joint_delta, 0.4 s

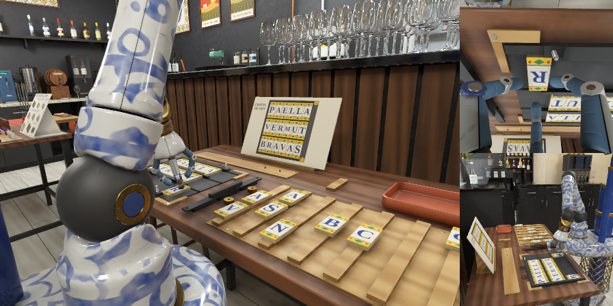R joints -8 22 49 121 -43 44 25, 361 290 21, 25 0 -97, 48 87 12, 47, tips 0 -33 138, 29 17 142, -25 14 134. Torso joints 389. Base. Camera -63 -344 291, 68 69 -25, 70 -71 -4

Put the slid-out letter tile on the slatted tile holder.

R501499500501501499500506t500498498i501501495m495503502 B500500500
